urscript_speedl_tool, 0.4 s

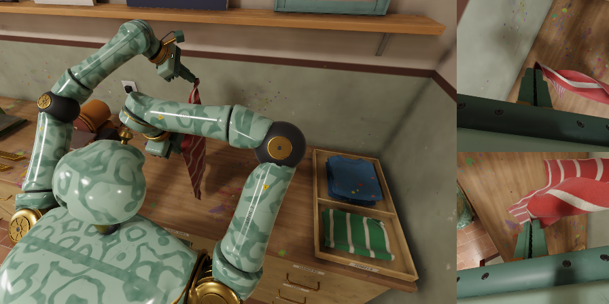R -160 429 475, 11 89 44, 25 -45 86, 2. L -134 316 721, 56 73 38, 0 46 -89, 2. Base. Camera 738, -1 68 73, 100 1 0

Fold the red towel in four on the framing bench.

speedl(in_tool([0.100, -0.031, 0.062, -0.01, 0.14, 0.07]), a=5) # right
rq_move(252) # right
speedl(in_tool([-0.129, -0.002, 0.014, -0.06, 0.00, 0.00]), a=5) # left
rq_move(255) # left
set_base([0.000, 0.000, 0.000])
